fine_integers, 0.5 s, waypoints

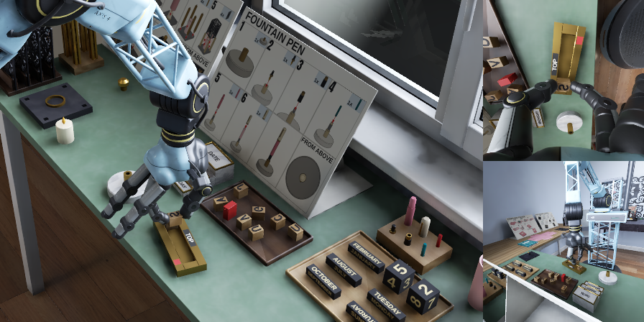R 708 26 69, -4 1 -100, -98 19 4, 21, tips 0 -23 176, 30 125 156, 0 21 178, -30 125 156. Camera 65 -954 1113, 50 61 -62, 79 -61 4
70834,2587,6917,19854,-23976,-521,2114,0,-2300,17568,3034,12516,15639,0,2144,17794,-3034,12513,15642

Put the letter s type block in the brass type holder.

70774,2553,6382,19853,-23999,-526,628,0,-1689,17342,3034,12548,15687,0,1073,17436,-3034,12546,15689
